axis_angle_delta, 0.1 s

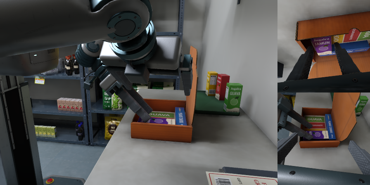R 609 -321 1049, 15 80 -58, 98 -18 0, 128. L 572 -183 923, 69 0 -72, -1 100 -1, 53. Base. Camera 636 -774 1166, -14 95 -28, 99 15 0

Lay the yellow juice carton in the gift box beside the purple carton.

right position: 0.0 0.0 0.0; rotation: -1.00 0.00 -0.04 0.1
left position: 0.5 2.7 2.7; rotation: -0.68 0.01 0.73 9.6
base: 0.0 0.0 0.0
